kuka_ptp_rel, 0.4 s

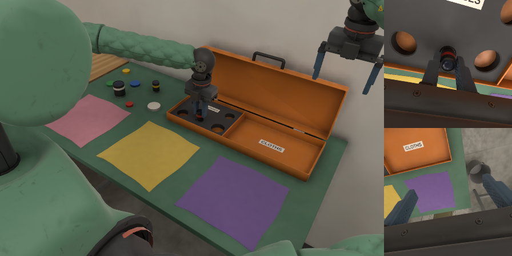R joints 115 52 -96 105 -72 98 -126, 732 -266 342, 0 0 -100, 0 -100 0, 110. L joints 94 43 -100 107 90 -82 64, 749 154 59, 0 0 -100, 0 -100 0, 25. Torso joints 552. Camera -16 -333 714, 64 44 -63, 57 -82 1

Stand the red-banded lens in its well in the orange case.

R: PTP_REL {A1 -0.35, A2 0.14, A3 -0.18, A4 0.32, A5 -0.33, A6 -0.42, A7 0.08}
L: PTP_REL {A1 -1.08, A2 -0.10, A3 -0.31, A4 -0.20, A5 -1.05, A6 0.77, A7 0.04}
L: GRIP(20.2)
SET_torso({t1 6.4})
